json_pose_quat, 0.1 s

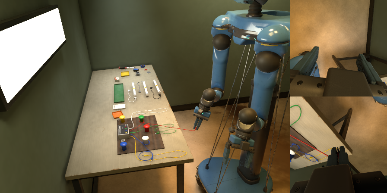R 359 44 880, 37 5 -93, -80 53 -29, 7. L 339 431 939, 31 26 -91, 93 -27 24, 94. Base. Camera 856 1098 1706, -16 -87 -46, -97 22 -7
{"right": {"position": [0.359, 0.044, 0.880], "rotation": [0.177, -0.480, 0.857, -0.068], "gripper": 0.007}, "left": {"position": [0.339, 0.431, 0.939], "rotation": [0.006, -0.767, -0.606, -0.210], "gripper": 0.094}, "base": [0.000, 0.000, 0.000]}

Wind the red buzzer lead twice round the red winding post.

{"right": {"position": [0.359, 0.046, 0.879], "rotation": [0.174, -0.483, 0.856, -0.064], "gripper": 0.000}}
